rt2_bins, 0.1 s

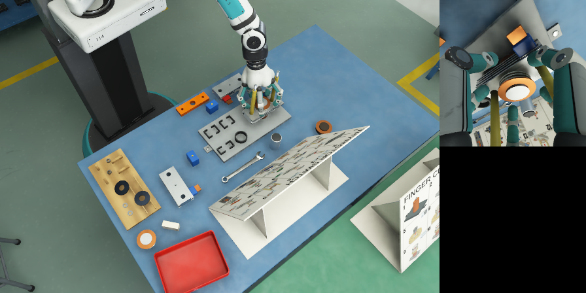R 599 252 73, 25 -2 -97, 96 -9 25, 87, tips 0 -45 147, 43 -14 146, 30 42 146, -34 47 146, -43 -14 147. Base. Camera 1035 -326 1025, -36 33 -87, 67 74 0

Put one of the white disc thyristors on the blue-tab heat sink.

0 128 128 129 128 128 128 121 128 128 128 128 128 128 127 127 128 129 127 128 128 128 128 128 128 128
